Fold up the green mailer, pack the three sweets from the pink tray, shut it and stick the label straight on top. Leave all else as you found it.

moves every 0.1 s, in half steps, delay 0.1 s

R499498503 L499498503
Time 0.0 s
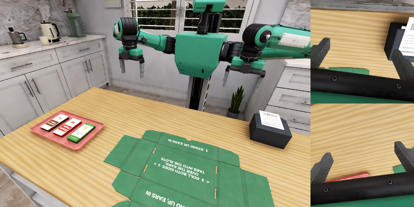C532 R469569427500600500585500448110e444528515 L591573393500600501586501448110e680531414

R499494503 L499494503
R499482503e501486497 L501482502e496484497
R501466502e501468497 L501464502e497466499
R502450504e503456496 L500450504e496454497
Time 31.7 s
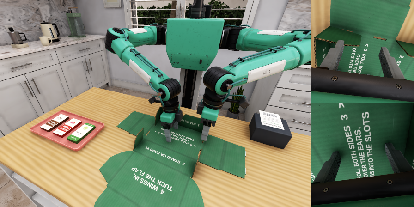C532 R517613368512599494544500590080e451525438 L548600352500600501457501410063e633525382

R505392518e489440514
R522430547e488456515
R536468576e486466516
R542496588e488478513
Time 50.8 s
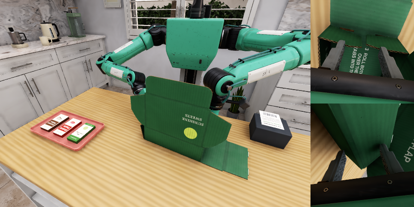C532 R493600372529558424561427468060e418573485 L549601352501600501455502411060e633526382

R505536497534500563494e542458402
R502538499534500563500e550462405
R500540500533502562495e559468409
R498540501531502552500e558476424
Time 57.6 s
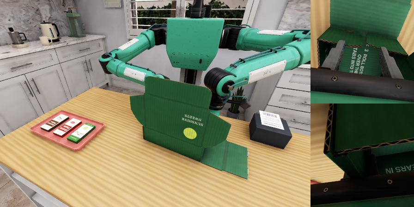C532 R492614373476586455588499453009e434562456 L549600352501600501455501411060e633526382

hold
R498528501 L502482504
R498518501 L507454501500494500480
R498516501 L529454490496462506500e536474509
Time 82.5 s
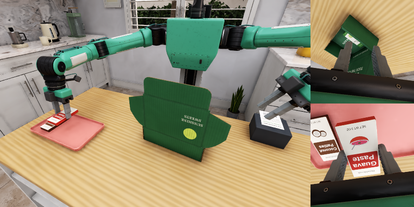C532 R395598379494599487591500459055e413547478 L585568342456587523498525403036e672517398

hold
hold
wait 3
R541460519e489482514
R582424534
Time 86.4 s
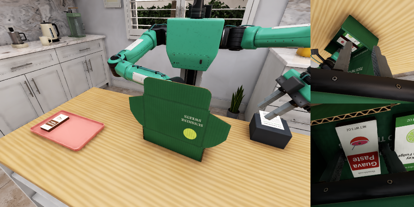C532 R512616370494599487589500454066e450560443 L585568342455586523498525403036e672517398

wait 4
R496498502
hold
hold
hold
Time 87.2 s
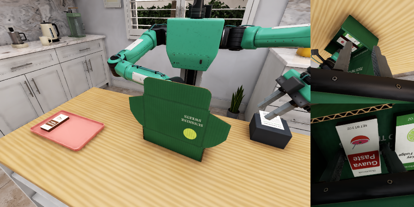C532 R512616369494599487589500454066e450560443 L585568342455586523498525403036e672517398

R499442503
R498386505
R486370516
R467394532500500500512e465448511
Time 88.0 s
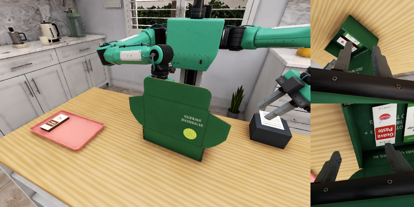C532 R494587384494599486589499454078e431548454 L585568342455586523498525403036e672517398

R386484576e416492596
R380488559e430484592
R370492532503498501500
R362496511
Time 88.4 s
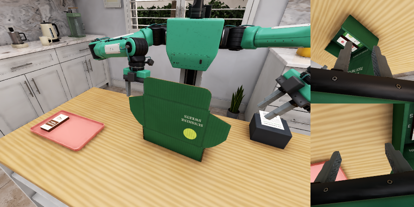C532 R469584395494599487589500454078e416545474 L585568342455586523498525403036e672517398

R360500499500498500500
R359500495500498500500
R359498495500496500500
R360498494e483488538
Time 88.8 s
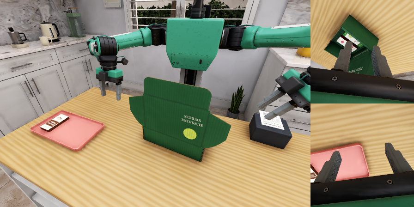C532 R440584395495599487590499456078e409545487 L585568342456587523499525403036e672517398

R360498494498498501500e488490529
R362498494498498501500e492488515
R362500494
R363502491499498503500
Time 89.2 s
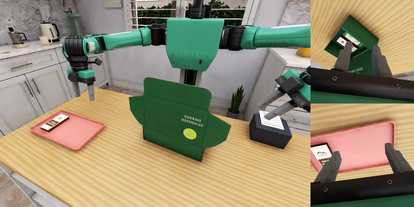C532 R414584393495599487591499458078e407543492 L585568342456587523498525403036e672517398

R369518490499496503500
R379540487
R387564481
R402574478
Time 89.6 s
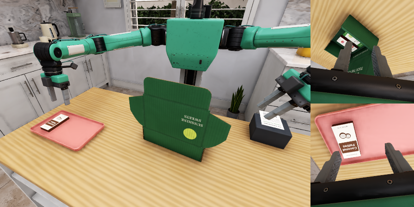C532 R386590391495599487591499459078e408543490 L585568342456587523499525403036e672517398

R442552487
R480520497
hold
hold
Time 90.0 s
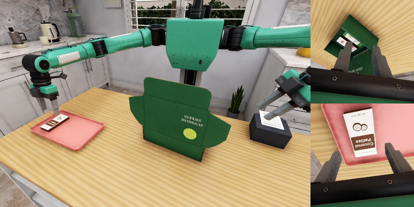C532 R375599389495599487591500459078e411546484 L585568342456587523498525403036e672517398

hold
R502500499
R501520497
R503554496e511520481
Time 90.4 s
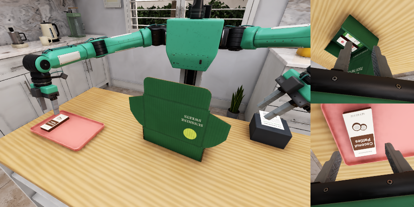C532 R375600388494599487591500459078e411547483 L585568342456587523498525403036e672517398

R503572496e512524480
R502564499
R503544501
R501528502
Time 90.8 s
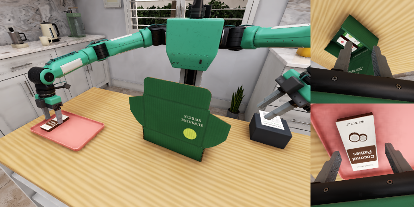C532 R376613388494599487591500459078e412551482 L585568342456587523499525403036e672517398

R501514502
hold
hold
R503498501500500500475
hold
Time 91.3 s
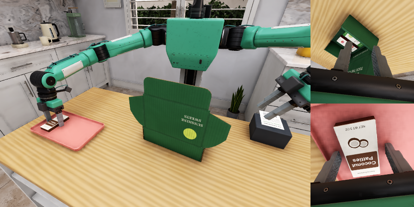C532 R376616388494599487591500459078e413553481 L585568342456587523498525403036e672517398

hold
hold
R501494502
R502476504
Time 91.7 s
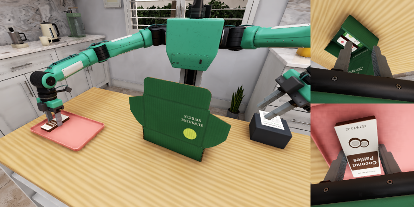C532 R376616387494599487591500459055e413553481 L585568342456587523498525403036e672517398

R502452504
R500422504
R500406504
R501434502
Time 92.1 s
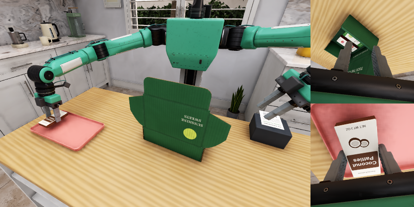C532 R376607388494599487591500459055e412549482 L585568342456587523498525403036e672517398

R503474501
hold
R501498502
R507490505
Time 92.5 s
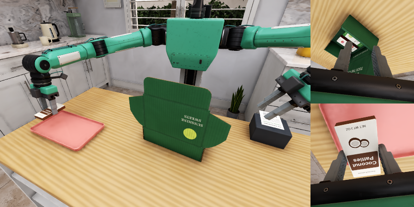C532 R376599388494599487591500459055e411546482 L585568342456587523498525403036e672517398

R543458514e488484522
R582428521e481476539
R609424525e482478536
R621440522
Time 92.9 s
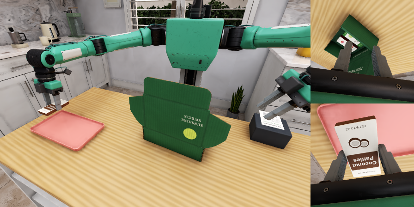C532 R387590390494599487591500459055e408542490 L585568342456587523498525403036e672517398

R630466517
R636486512501502497500
R640498512501504497500
R642498511500504500500e509506478
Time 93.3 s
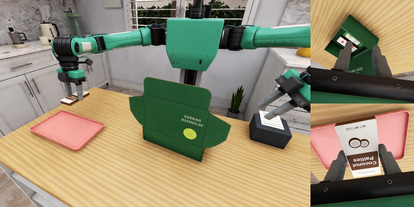C532 R414584393494599487591500458055e407543492 L585568342456587523498525403036e672517398

R642498511500504500500e512500467
R644498510
R644500510501502497500
R643498508502504499500
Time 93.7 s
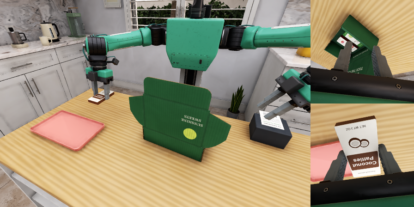C532 R444584395493599486590500456055e410544484 L585568342456587523498525403036e672517398

R641498509
R639500504500502500500e540508428
R632506487499502498500e552506417
R626510465e564508409
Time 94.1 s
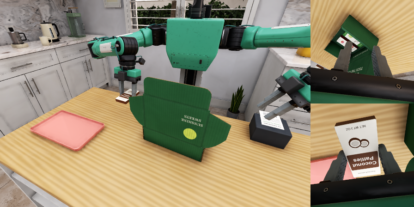C532 R473584395493599487589500454055e419546469 L585568342456587523498525403036e672517398

R620514444
R614518429
R611520423
R611520422
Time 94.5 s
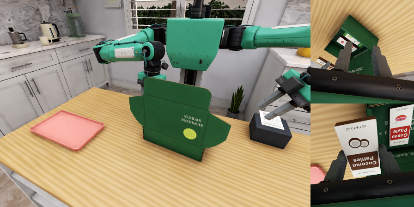C532 R495587384493599487589500454055e432548454 L585568342456587523498525403036e672517398

R611518422e609500423
R603518425e611496431
R565510451
hold
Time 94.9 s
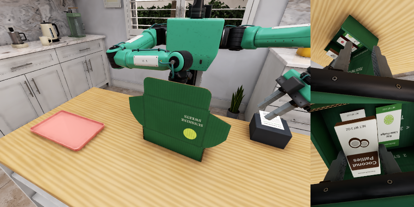C532 R519592368493599488589500453055e454548437 L585568342455586523498525403036e672517398

hold
hold
R499498503
hold
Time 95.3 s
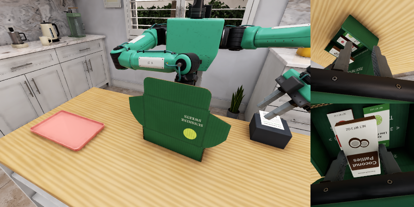C532 R521592366494599487589500454055e457548436 L585568343456587523498525403036e672517398

R501498502
R501498502
hold
hold
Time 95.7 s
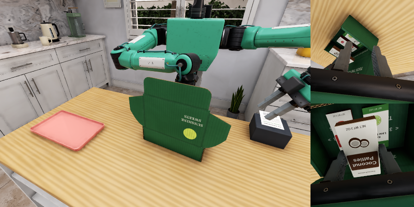C532 R522592365494599487589500454055e458548435 L585568342455586523498525403036e672517398

hold
R496536500
R492574497
R491582500
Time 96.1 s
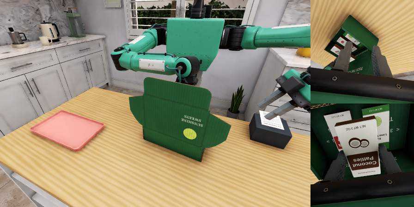C532 R522598365494599487589500454055e458550436 L585568342455586523498525403036e672517398

R496562500
R499546503
R501532502500500500510e507514501
R499516503e505502497
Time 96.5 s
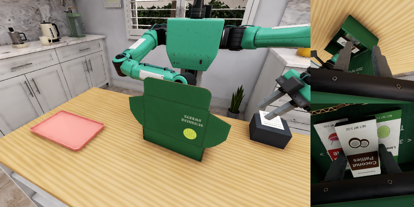C532 R521611365494599487589500454055e458558437 L585568342455586523498525403036e672517398

R499504503
hold
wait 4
R497496504
hold
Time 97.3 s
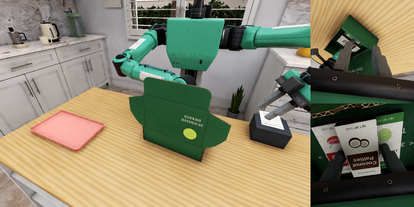C532 R521612365494599487589500454065e458558437 L585568342455586523498525403036e672517398

hold
hold
R501442502498500501500 L470492493497508508505
R504384503496500502475 L442486482494518519500
R509354500491500505500 L429484480492522524500e448508468
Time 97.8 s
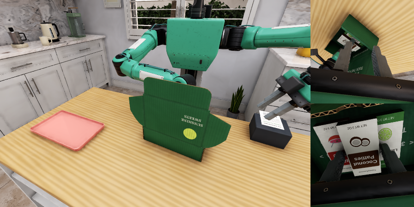C532 R521608365493599487589500454065e458556437 L583567342454586524496524403036e671517397

R516360501489500505500 L429484480493522526500
R520358499488500506500e516420483 L429482480491522527500
R518360495489500505500 L431484479491520527500
R508360485491500505500 L429482480492520524500
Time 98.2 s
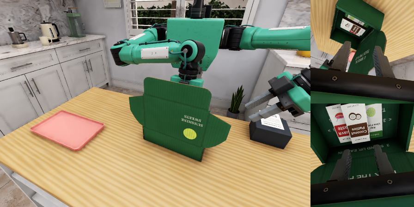C532 R524578364490597480589499454040e459541434 L568564336443578528476517404041e661520391

R496364475493500504500 L430482482492522524500
R482366464e529408494 L427482481490522525500
R478378462e530398501 L436484483492520524500
R483420475e520430503 L460488491496512515500
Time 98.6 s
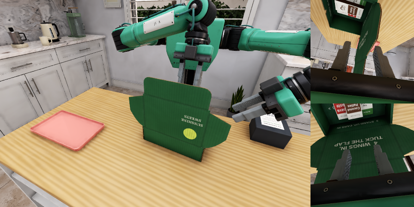C532 R524550359487596475589500454040e464523432 L554561331435568533459505409041e648525385

L486494498
hold
R499500503
hold
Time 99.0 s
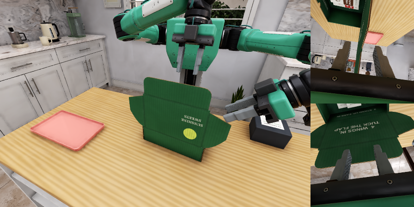C532 R522540355487596475589500454040e466514432 L549560330432564536454501411041e643526384

hold
hold
L497496504
hold
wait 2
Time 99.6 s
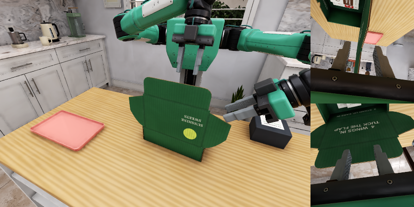C532 R522540355487596475589500454040e466514432 L549560330432564535454501411041e643526384

R484490472 L473522518498500501500
R468486445 L448546531498500501490e478516493
R462500434 L438558536
R468520445 L444550531500500500460
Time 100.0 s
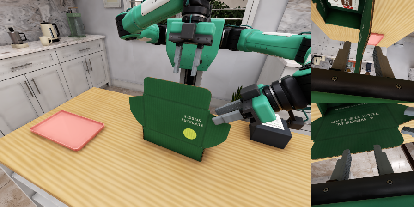C532 R517539346487596475589500454040e471513431 L540568334432564535454500411031e640529383

R482542469 L464530523
R495550494 L488508511
R500534504
R498512505
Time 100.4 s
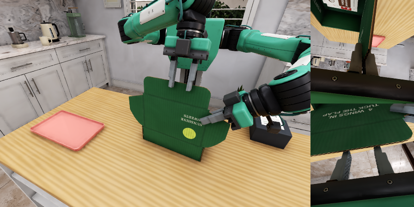C532 R515547341487596475589500454040e472517430 L536571336432564535454500411003e639531383

hold
hold
R506500517
R514504533
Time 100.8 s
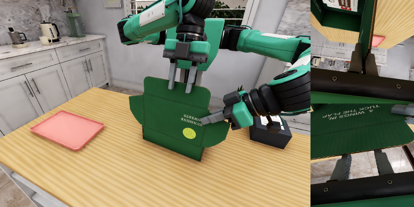C532 R515548342487596475589500454040e471518430 L536571336432564535454500411003e639531383

R521512546e480508505
R524520551e479510506
R525534550
R523544545
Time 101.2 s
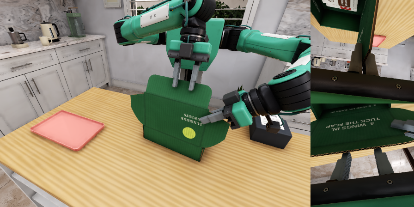C532 R519550351487596474588499453040e466519432 L536571337432564535453499412003e639531383

R518552536
R510554524 L499502498
R505554513
R499548503
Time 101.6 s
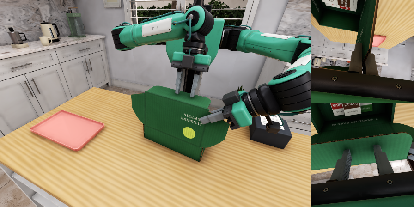C532 R522562356487596474589499454040e463527432 L536571337432564536453499412003e639531383

R496540496
R495534494
R495524494
R496512497
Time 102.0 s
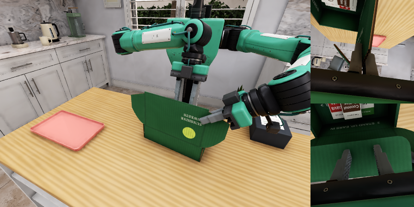C532 R522567355487596475589500454040e463529432 L536571337432564536453500412003e638531383

hold
hold
L499498503500500500500
hold
hold
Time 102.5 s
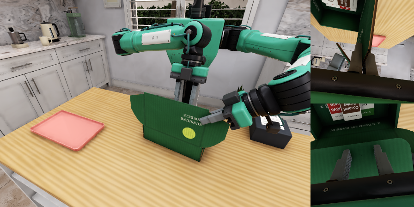C532 R522568355487596475589500454041e463530432 L536571336432564535454499411003e639531383

hold
R514498533500506500500 L499498503500498500532
R530492563500510500500 L501498502500498500537
R537476573 L510494497500498496500
R525462568499498498500 L521490492499500494500
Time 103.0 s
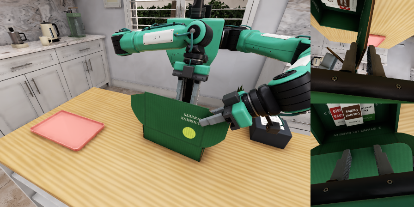C532 R526567363486596476587500450040e461530433 L536571336432564535454499411039e639531383

R476462559498474496500e441488530 L525486487496502493500
R423470552496452493500 L526486489496502493500e496486500
R394474552495440491500 L520484490496502493500
R392472552494436492500 L520482490496502493500
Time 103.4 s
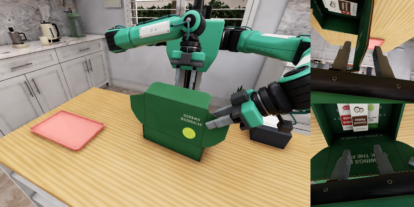C532 R521561373492596472594497466040e450529439 L541570334435568535453500412040e639529383

R395476553495436494500 L524488490496502493500
R396476548495436494500 L527484486497500495500
R399482540492434493500 L525484487497500495500
R404490524487432491500 L524484490496502493500
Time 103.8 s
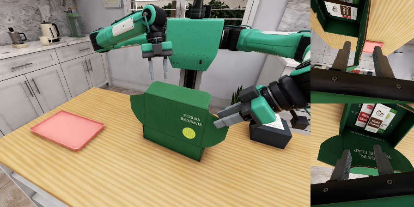C532 R499556384512594468599492512040e426533458 L546567331438571534453500412040e640526383

R412506491476426488500 L523486488495502494500
R423522458466422486500 L523486488496502496500
R433534438461420484500 L525486487497502495500
R439536432459424485500 L523486488497502495500
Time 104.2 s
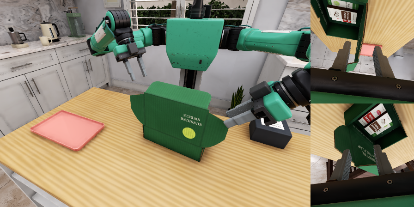C532 R480557383537587466578490561040e415543474 L551564328442575532452500413040e640524383

R461524455472452489500e512536492 L514490493
R486508482487480496500e506512495 L507494501499500498500
R503496501
hold
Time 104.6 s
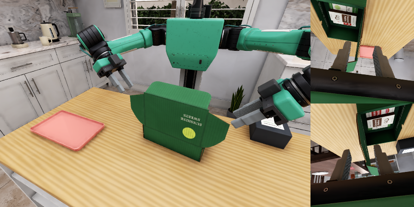C532 R471562373556576467550500586040e416551475 L553562326444577532451500413040e640522383

hold
hold
R503500501 L498500501
L500500500
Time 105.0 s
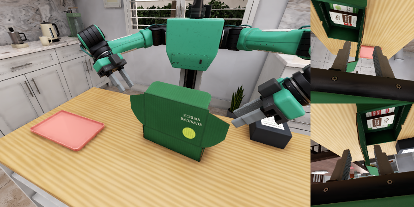C532 R472562373556576467550500586040e416551475 L554562326444577532451500413040e640522384

R503498501 L501500502
hold
R501498502
hold
R508510498 L493510508
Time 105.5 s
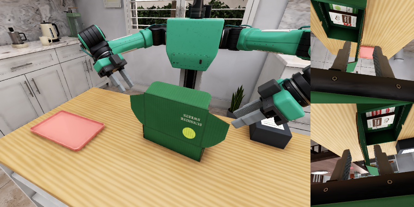C532 R472562373556576467550500586040e416551475 L554562326444577532451500413040e640522383

R526532485 L478534518e489510496
R539552476501498502489 L465552524500498500490
R543556474 L461554524
R533544481 L468542521
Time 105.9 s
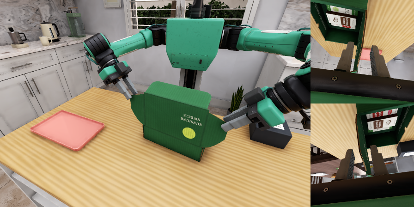C532 R478570369556577468550500587029e419554472 L548570329444577531452500413030e639524383

R519520493 L482520514
hold
R500496504
R499498503500500500470 L502498504500500500470
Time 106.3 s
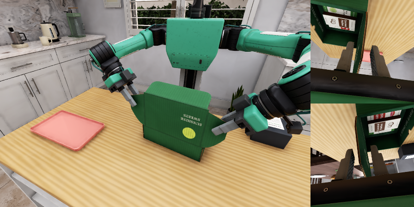C532 R481574367555577468550500587029e421557469 L545574331444577531452500412030e638527383

hold
hold
hold
hold
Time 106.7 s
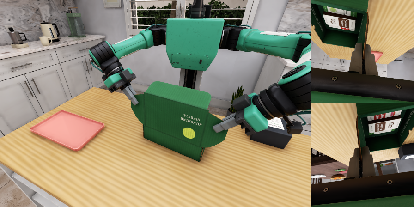C532 R481574367555577468550500587002e421557469 L545574331444577531452500412002e638527383

hold
hold
hold
R500496504 L502496504
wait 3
R504496507499518498500 L505498506500484500500
R505498511499538498500 L506498512500464500500e549486513
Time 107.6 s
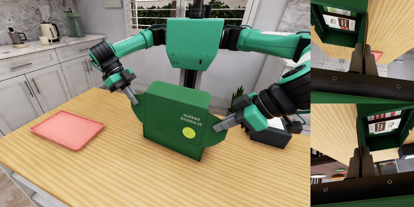C532 R481574367555577467551500586002e421557470 L545574331444577531453500412002e639527383

R510496515500552500500 L509496518500448500500
R513498516500562500500 L507498519500438500500
R516498514500568500500 L505498518499430498500
R515498512500570500500 L504498521501428497500e541446524
